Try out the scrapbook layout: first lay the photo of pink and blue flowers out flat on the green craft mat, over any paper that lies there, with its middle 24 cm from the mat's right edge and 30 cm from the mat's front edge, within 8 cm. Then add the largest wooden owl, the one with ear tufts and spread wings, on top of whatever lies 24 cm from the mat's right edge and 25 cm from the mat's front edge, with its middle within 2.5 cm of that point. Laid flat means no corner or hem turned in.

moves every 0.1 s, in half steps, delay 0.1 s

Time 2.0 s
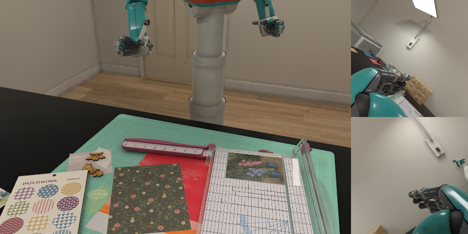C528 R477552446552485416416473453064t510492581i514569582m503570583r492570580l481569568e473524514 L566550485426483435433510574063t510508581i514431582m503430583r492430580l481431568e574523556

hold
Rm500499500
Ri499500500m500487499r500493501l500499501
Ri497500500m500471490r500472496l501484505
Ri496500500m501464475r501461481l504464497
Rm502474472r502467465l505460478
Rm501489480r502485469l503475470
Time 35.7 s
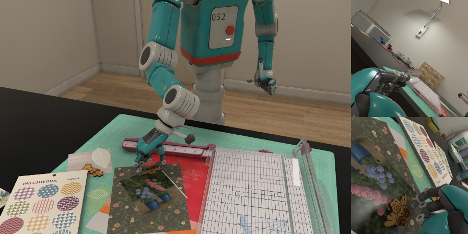C528 R489609391499600497410498457013t511515572i511547573m504529545r494526541l486526536e491565452 L566596485426483435433509574063t510508581i514431582m503430583r492430580l481431568e585566553

R510520497
R502514502500500500500
R500506502
hold
hold
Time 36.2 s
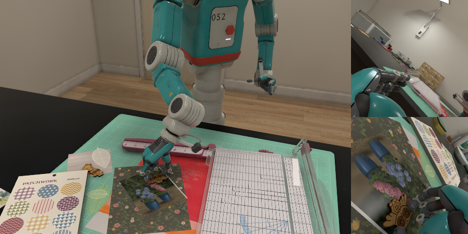C528 R490613391500600496410498456013t511515572i511547573m504529545r494526541l486526536e494564451 L566596485426483435433510574063t510508581i514431582m503430583r492430580l481431568e585566554

Rt500503499i500497499r500501499
Rt500501500i500499500r500500499
Rt500499500i500501500r500500501
Rt500497500i500504500r500499501
Rt500496500
hold
Rm500500502r500500501l500500501
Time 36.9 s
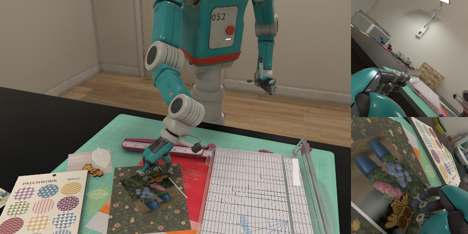C528 R490613391500600496410498456018t510512572i511550573m504529545r494526541l486526536e494564451 L566596485426483435433510574063t510508581i514431582m503430583r492430580l481431568e585566553

Rl500500502
R500496502m500500503r500501502l500500502
R500482504i499500500l500500502
R500466504498500500500
R498460506492500501500
R499460510484500501500t500496500i500505500
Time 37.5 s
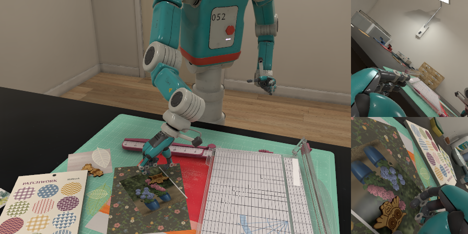C528 R490607391500600494410497456019t510511572i510551573m504529549r494527543l486526539e491566453 L566596485426483435433510574063t510508581i514431582m503430583r492430580l481431568e585566553

R501456514474500502500t500488503i500515505
R501450516468500504500t500484507i500515508e466514528
R501446516466500504500t500487506i500510505
R501446518468500504500i500505502
R501448518468500502500t500497501
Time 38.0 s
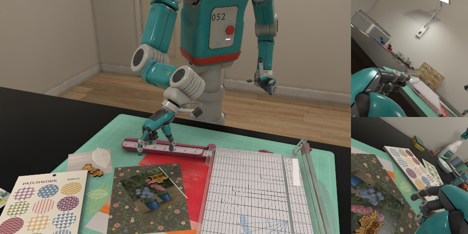C528 R490595394498595469410484458044t510495579i510567580m504529549r494527543l486526539e483569459 L566596485426483435433510574063t510508581i514431582m503430583r492430580l481431568e585566553

R501454516470500502500
R501464510478500503500
R501476508486500503500
R500488506492500501500
hold
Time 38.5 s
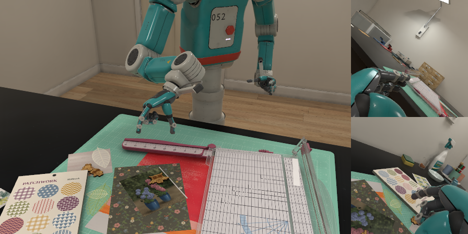C528 R490585396496586450411475463047t510493580i510570580m504529549r494527543l486526539e479570464 L566596485426483435433510574063t510508581i514431582m503430583r492430580l481431568e585566553

hold
hold
hold
hold
hold
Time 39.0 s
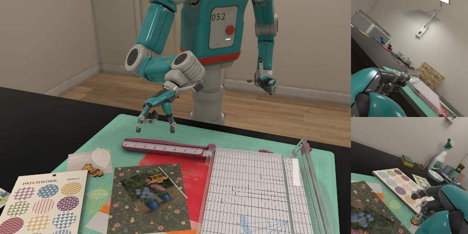C528 R490585396496586450411475463047t510493580i510570580m504529549r494527543l486526539e479570464 L566596485426483435433510574063t510508581i514431582m503430583r492430580l481431568e585566553

hold
hold
hold
hold
hold
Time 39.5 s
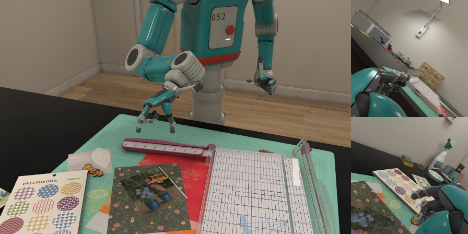C528 R490585396496586450411475463047t510493580i510570580m504529549r494527543l486526539e479570464 L566596485426483435433510574063t510508581i514431582m503430583r492430580l481431568e585566553

done
